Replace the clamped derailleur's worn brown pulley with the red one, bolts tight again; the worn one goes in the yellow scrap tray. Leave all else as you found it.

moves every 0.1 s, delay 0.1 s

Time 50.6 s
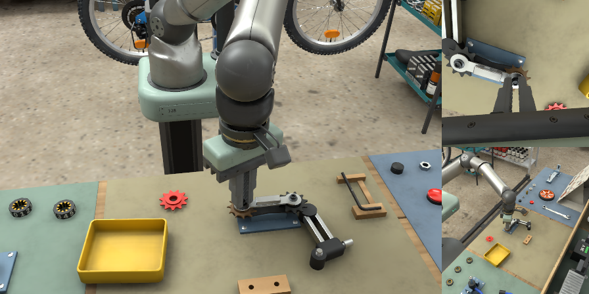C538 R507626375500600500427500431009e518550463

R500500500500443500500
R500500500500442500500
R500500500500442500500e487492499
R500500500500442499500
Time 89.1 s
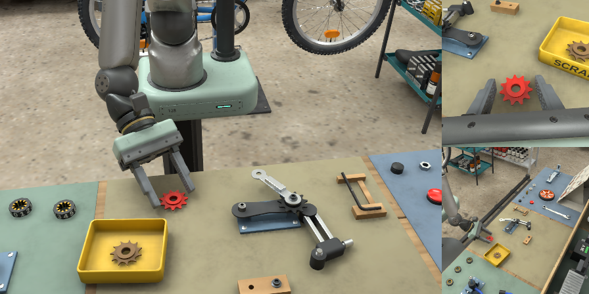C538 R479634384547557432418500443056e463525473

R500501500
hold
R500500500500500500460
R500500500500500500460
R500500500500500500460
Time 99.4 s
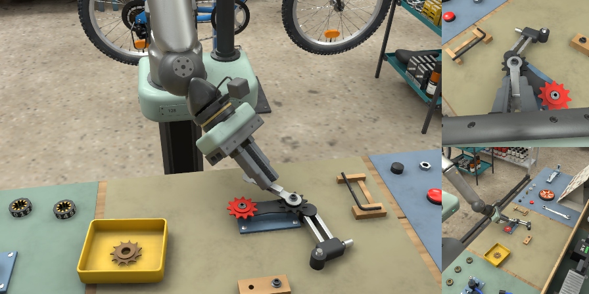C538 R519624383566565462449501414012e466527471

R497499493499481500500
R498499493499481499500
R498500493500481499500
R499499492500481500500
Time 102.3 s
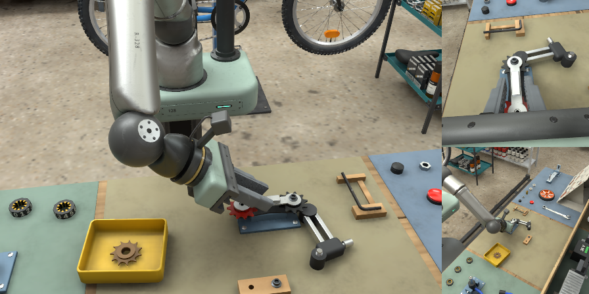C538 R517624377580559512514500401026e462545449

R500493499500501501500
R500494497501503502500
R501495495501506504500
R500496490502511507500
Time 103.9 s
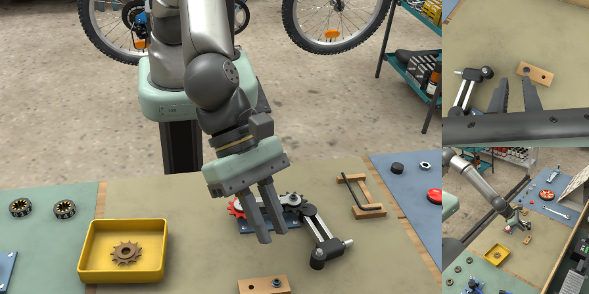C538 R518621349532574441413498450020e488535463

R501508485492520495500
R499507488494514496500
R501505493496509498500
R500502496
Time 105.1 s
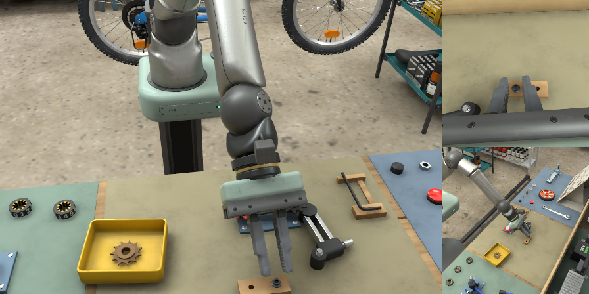C538 R518627341517565426403500477020e492540458

R500506499
hold
hold
hold
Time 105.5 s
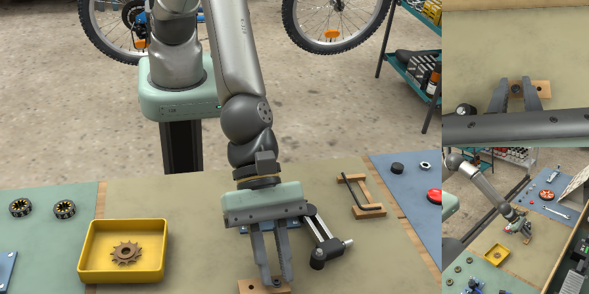C538 R519630340517565426403500477020e491541457

R500500500500500499480
hold
R499500500500500500500
hold
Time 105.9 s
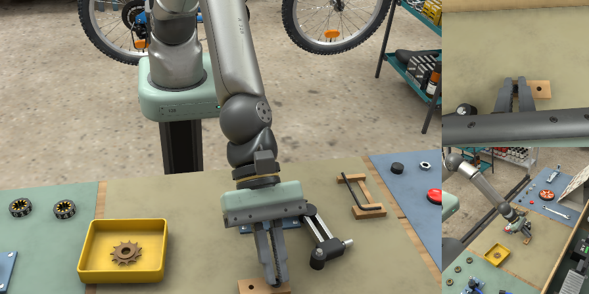C538 R518629340518564425403500477008e490541456

hold
hold
R500497500
R500495500
R500492500
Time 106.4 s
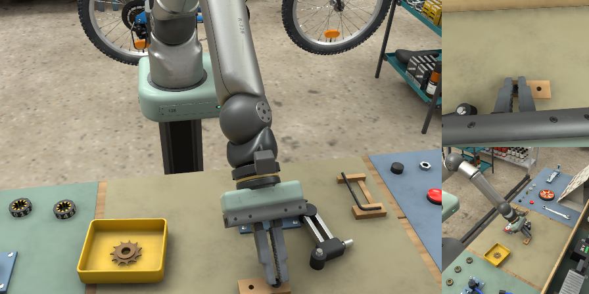C538 R519629340518564426403500477008e491540457

R500491500
R499493502501497501500
R497496506503494503500
R495496510505489504500
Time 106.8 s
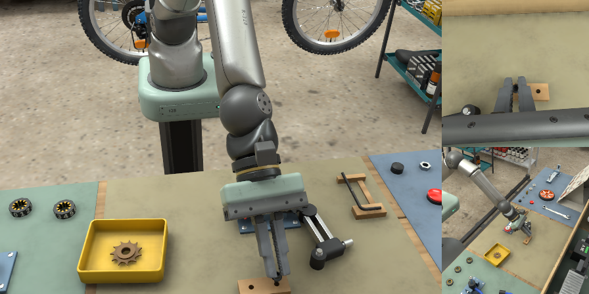C538 R518626341519566427403499474008e492539459

R494495515507483505500e482492503
R490495518508478505500
R489494521508475504500
R489494522508473503500
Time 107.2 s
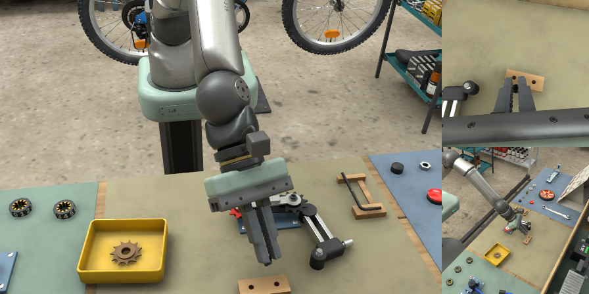C538 R515623348532574441414496448008e483535460

R490495522506473502500
R490496523505472500500
R489495523504472498500
R489496522502472496500
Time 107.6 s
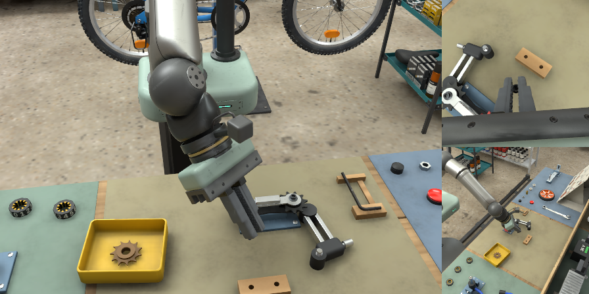C538 R510621358550579465443500418008e472535459

R490496522500472494500
R489496522499473493500
R489497521499474491500
R491498519499477491500
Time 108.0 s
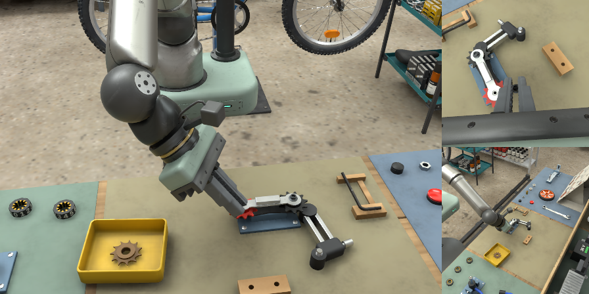C538 R505619368567574490482503402008e462538455

R493498516498481491500
R495498512498486493500
R496500508499492495500
R499500504499496497500
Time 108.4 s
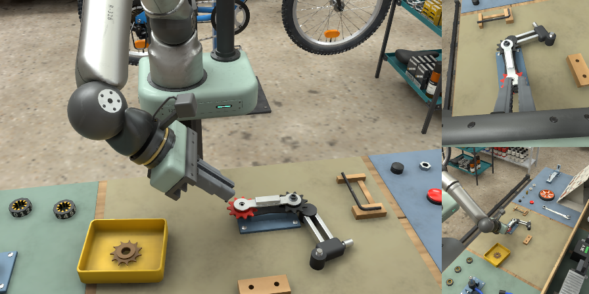C538 R502618374575565506507501400008e457542452

hold
hold
hold
hold
R504501500
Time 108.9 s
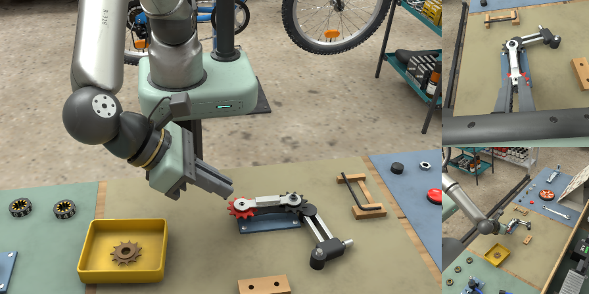C538 R502618375577564507510500400008e457542452

R509502501
R514504501
R515505501
R511506501
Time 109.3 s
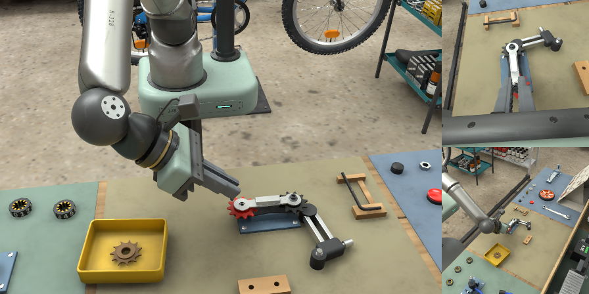C538 R507619375577564507510500400008e459542452

R505507501
R502507500
R501505500
hold
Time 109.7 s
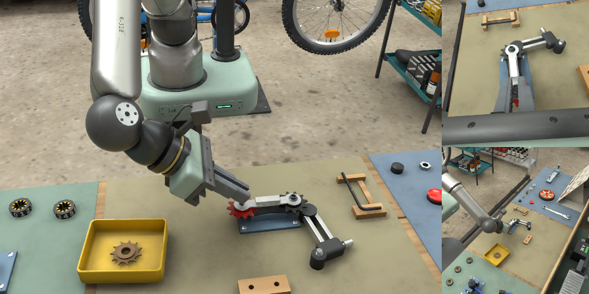C538 R509622375577564507510500400008e459543451

hold
hold
R500501500500501501500
R500502500500502501500
R500502500500507500500
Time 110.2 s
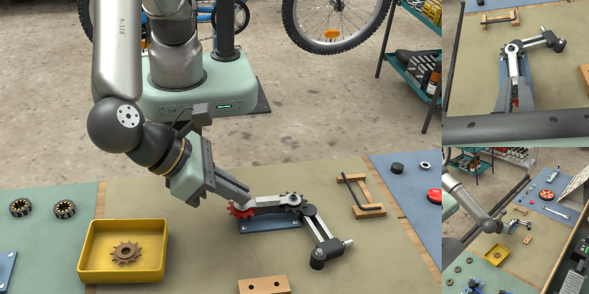C538 R509623375576565507509500400008e459542451

R499502499500512500500
R500501499500516501500
R500501499501519501500
R500501499501521501500
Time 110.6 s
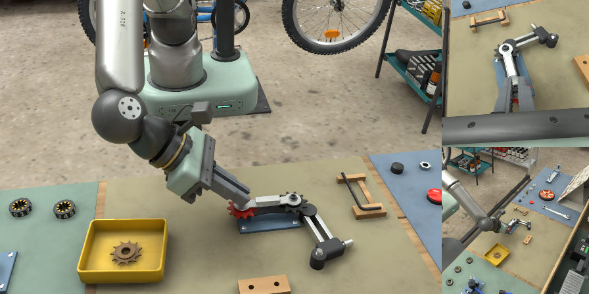C538 R509623375576565491488500401008e460536458

R499501499500521500500
R500500499500520500500
R500500499501520500500
R500500499501520500500
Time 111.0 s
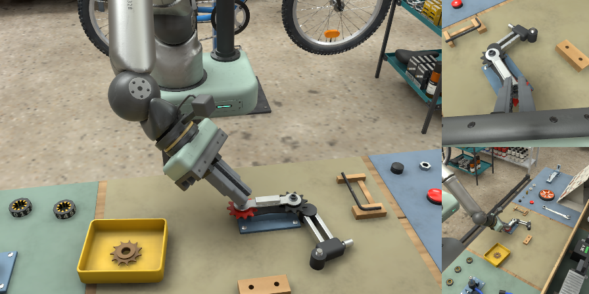C538 R509623374569565467457500410008e462530466

R500500499500520500500
R499500499500520500500
R499500499501520500500
R499500499501520500500
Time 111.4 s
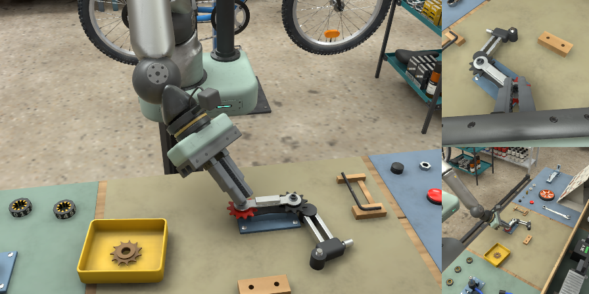C538 R508623374555565447431500428008e464526473

R499500499500520500500
R499501499500519500500
R499501499501519500500
R499501499501518500500
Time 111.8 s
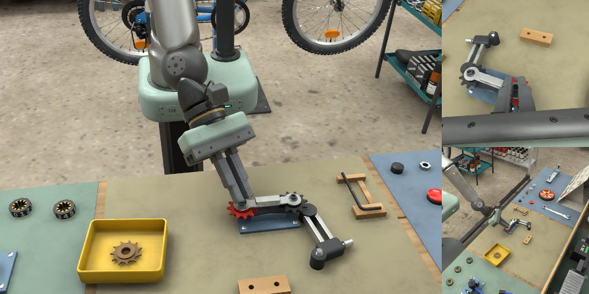C538 R508623374537565433412500452008e472523477

R499501500501517500500
R499501500500517499500
R499501500500517499500
R499502500501517500500
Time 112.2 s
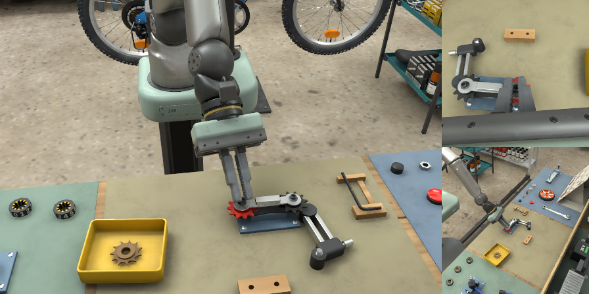C538 R508623374517565426403500477008e491524483

R499502500501518500500
R498502500500519500500
R498502500500519499500
R498501500500520499500
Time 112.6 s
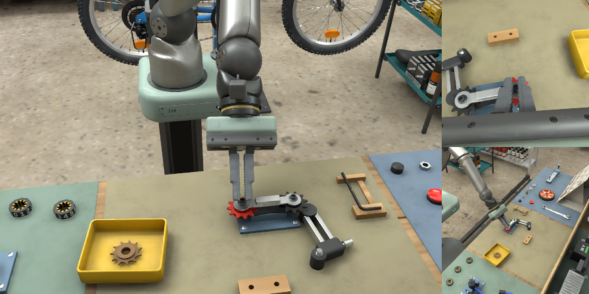C538 R507623374496565424400499505008e514530490

R498501500500521500500
R498501500500520500500
R499501500500516500500
R499501500499511500500
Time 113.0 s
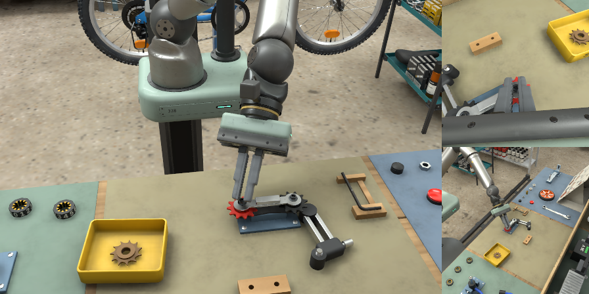C538 R507623374474565429406500534008e533544495

R499500500499506500500
hold
hold
R500500500500500500513
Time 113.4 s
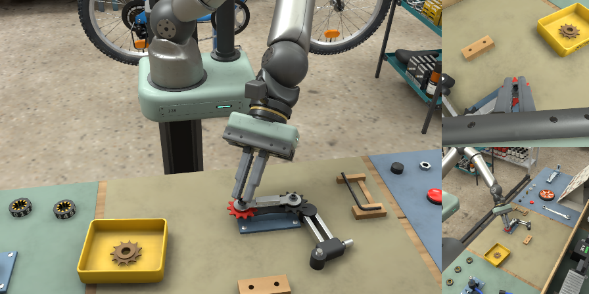C538 R507623374468564430409500541008e536547496

hold
hold
hold
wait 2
R500497500
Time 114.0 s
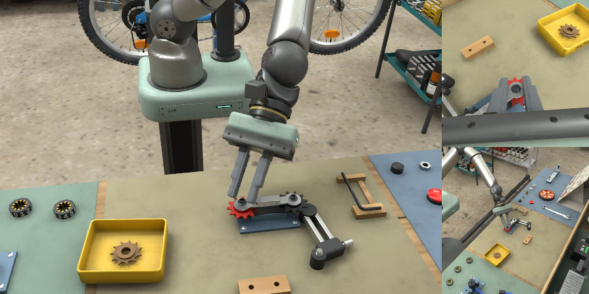C538 R507623374468565430409500541021e536547496

R500494500
R500495500503500499500
R500498500507500497500
R500499500512500495500
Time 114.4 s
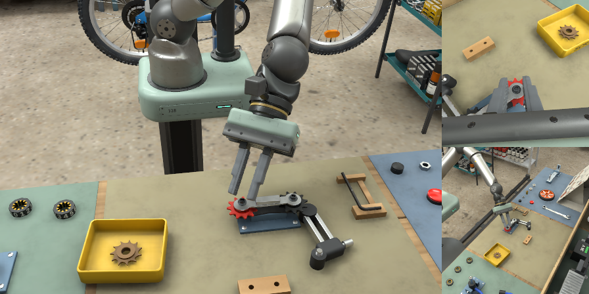C538 R507622374470569434409500541021e533544494

R500499501517500493495
R500499501522499491500
R500499502525499489500
R501498502526498488500
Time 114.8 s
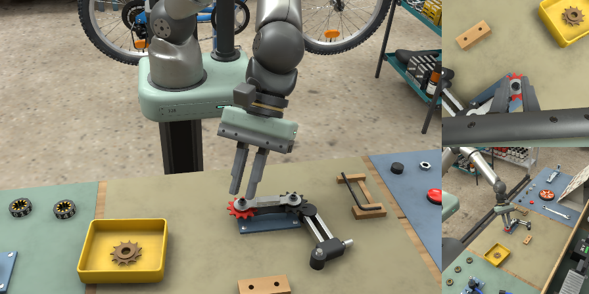C538 R507621374480589459409498540016e516536483

R502498502525498488500
R501499501523499489500
R501500501520499491500
R500500501514499493500
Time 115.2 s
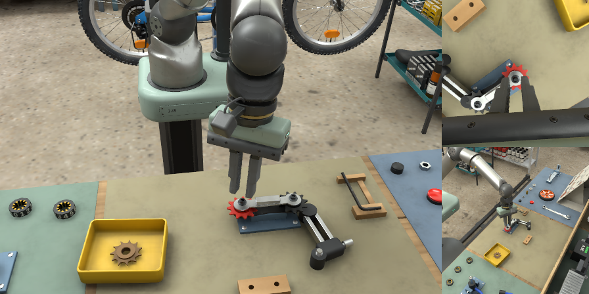C538 R507621375496600492407499538016e506539467

R500500501509499496500
R501500501505499498500
R500501500
hold
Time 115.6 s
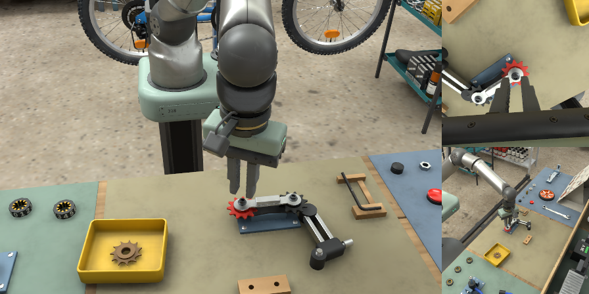C538 R507620375500600500407500537016e504541463

hold
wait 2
R500503500
R500506500
R500508500
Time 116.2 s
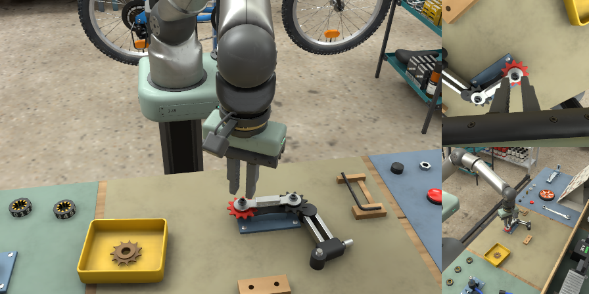C538 R507621375500600500407500537016e504541463

R500509500
R500508500
R500506500
hold
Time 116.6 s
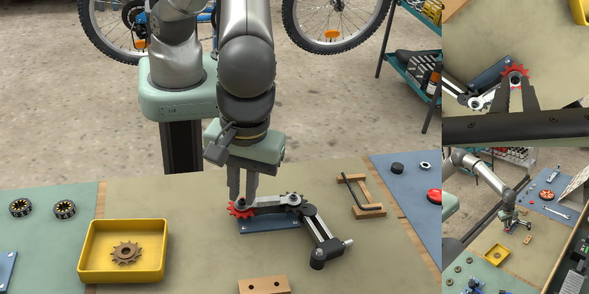C538 R507625375500600500407500537016e505542462

hold
R500499500500501500485
hold
hold
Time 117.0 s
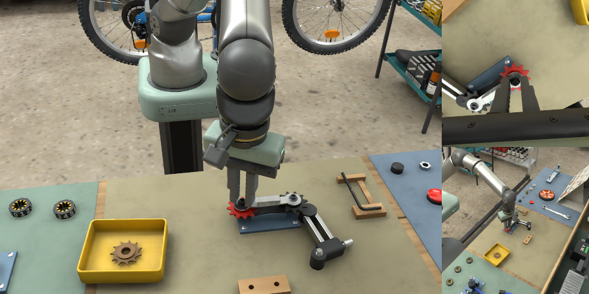C538 R507625375500600500407500538008e505542462

hold
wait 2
R500500500500524500500e510504501
R500500500500549500500
R500500500500558501500
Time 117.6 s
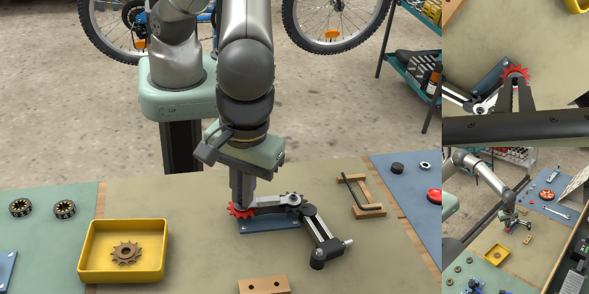C538 R507625375500600500427500569008e508544463

R500500500500558501500e516510502
R499500500500558501500
R499500500500557500500e516511501
R499500500500557500500
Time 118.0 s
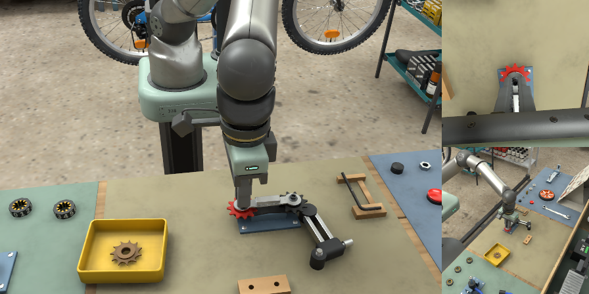C538 R507625375501600500507500600008e515548463

R499500500500558501500
R499500500500559501500e515512500
R500500500500558500500
R500500501500558500500e514514500
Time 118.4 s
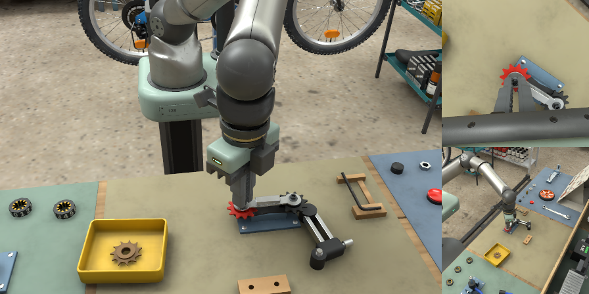C538 R507625375500600500582500557008e521552464

R500500501501558500500
R500500501501558500500e512514498
R500500501500558500500
R500500501500558500500e511514499
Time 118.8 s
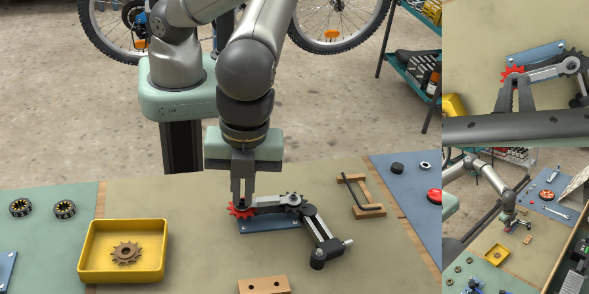C538 R507625375500600500596500472008e526558463

R500500501500558500500
R500500501500558500500e509514498
R500500501500557500500
R500500500500557500500e508514497
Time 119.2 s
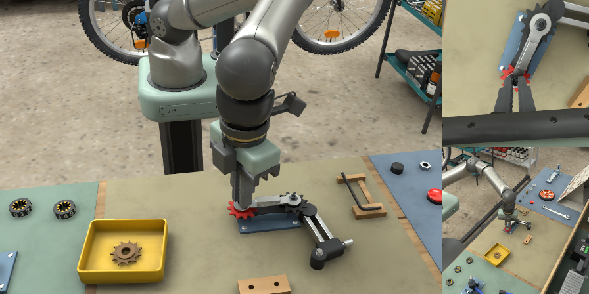C538 R507625375500600500538500408008e530565463

R500500500500558500500
R501500500500558500500e506513498
R501500500500558500500
R501500500500558500500e506513498
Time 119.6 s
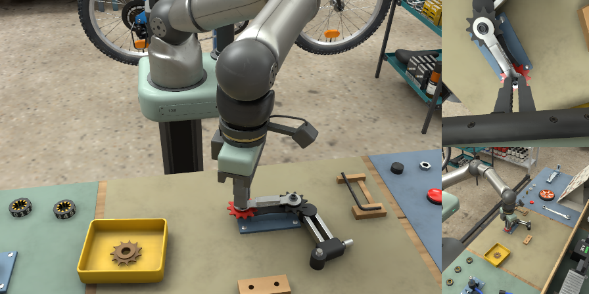C538 R507626375500600500452500412008e533570462

R500500500500558500500
R500500500500558500500e504512498
R500500500500554500500
R500500500500533500500
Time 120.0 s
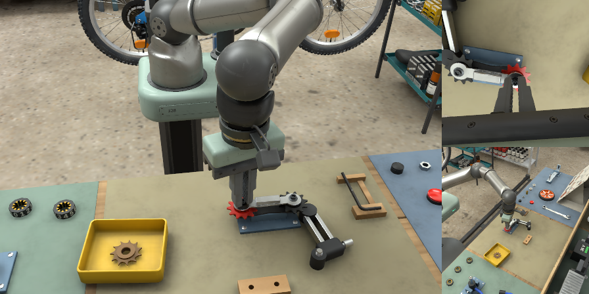C538 R507626375500600500402500480008e535575461

R500500500500511500500
hold
hold
R500500500500500500510
R500500500500500500508
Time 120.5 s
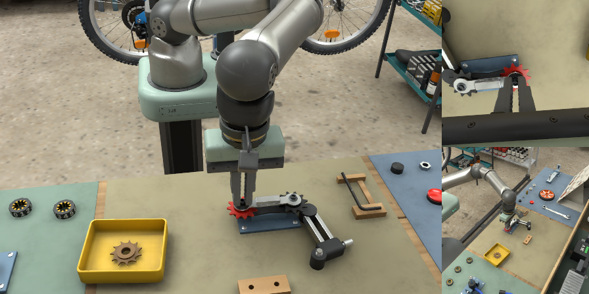C538 R507626375500600500401500489008e535576461

hold
hold
R500500500500496500500
R500497500500475500500e499497501
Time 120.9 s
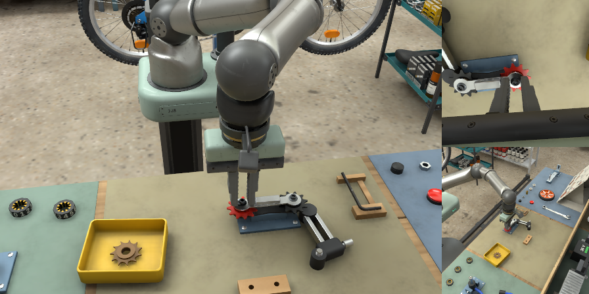C538 R507626375500600500401500489016e535575461

R500495500500453500500
R500496500500444500500e496488502
R500498500500442500500e496489502
R500500500500442500500
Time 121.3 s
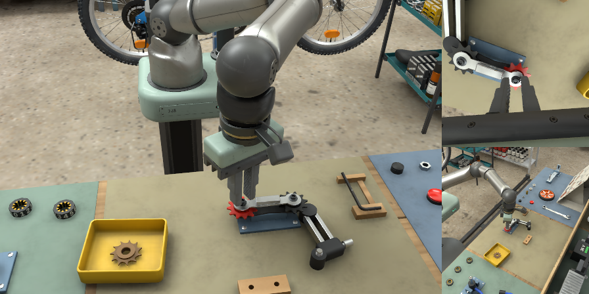C538 R507624375500600500431500428016e533571462

R500500500500442500500e494487502
R500500500500442500500
R500500500500442500500e494488502
R499499500500442499500
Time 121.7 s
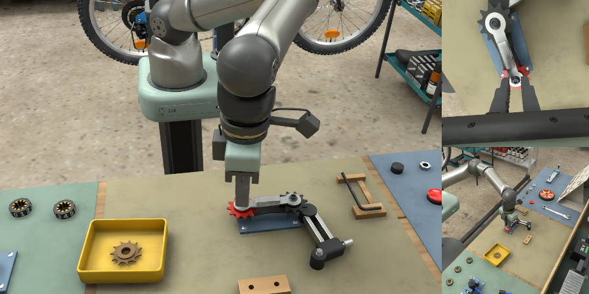C538 R507624375500600500513500401016e531565463

R500500500500442500500e493488501
R500499500500442500500
R501500500500442500500e491488501
R499500500500442500500
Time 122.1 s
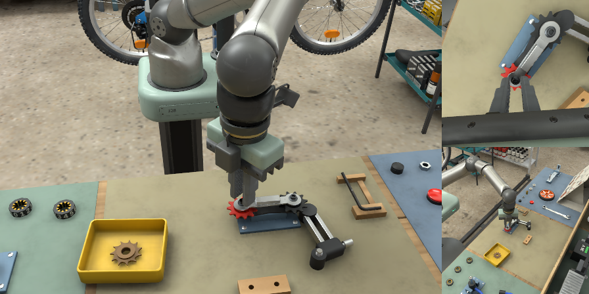C538 R507624375500600500585500448016e527559463

R500500500500442500500e490487501
R500499500500442500500
R500500500500442500500e489488500
R500500500500442500500
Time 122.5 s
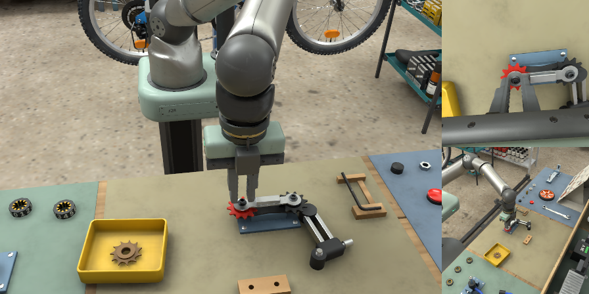C538 R507624375500600500594500534016e522553464

R500500500500442500500
R500500500500442500500e487489500
R500500500500442500500
R500500500500442500500e487490499
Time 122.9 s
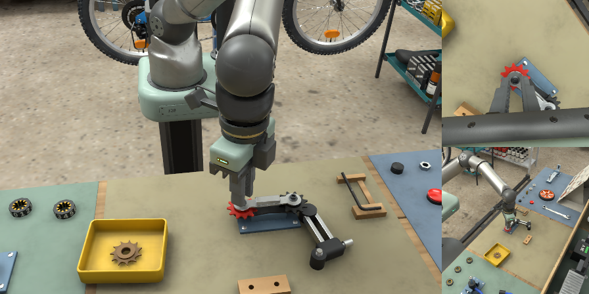C538 R507624375500600500533500594016e515548463

R499499500500442500500
R501502500500442500500e487492499
R500503500500442500500
R500503500500442500500
